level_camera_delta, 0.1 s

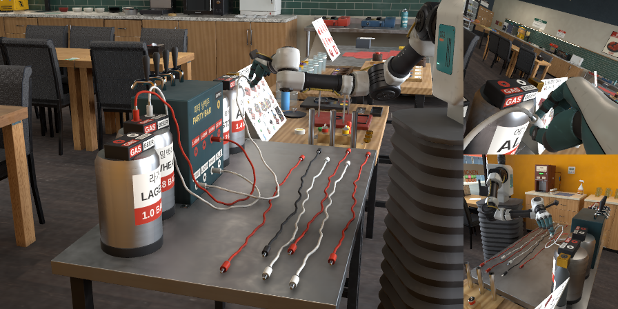R 67 363 1999, -40 81 43, -13 -52 84, 4, tips 14 34 124, 16 60 125, 7 45 62, -10 43 56, -22 42 50. Base. Camera 630, 0 30 95, 100 0 0

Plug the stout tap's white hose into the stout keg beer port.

R456469489481491517497t502509498i501494498m500500500r500500500l500500500 B500500500
